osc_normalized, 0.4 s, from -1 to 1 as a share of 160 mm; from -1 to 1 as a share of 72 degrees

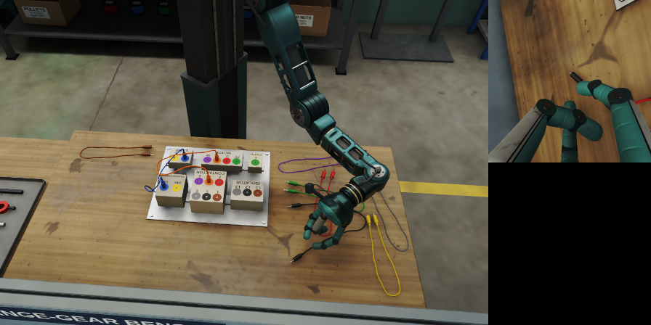R 463 -312 913, -20 -61 -76, 24 73 -64, 29, tips 0 29 107, 17 10 153, -17 10 152. Base. Camera 621 -827 1866, -38 51 -77, 80 60 0

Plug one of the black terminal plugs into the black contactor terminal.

[0.000, 0.000, -0.138, 0.000, 0.000, 0.000, 0.60, 0.000, 0.000, 0.000, 0.000, 0.000, 0.000, 0.000, 0.000, 0.000, 0.000, 0.000, 0.000]
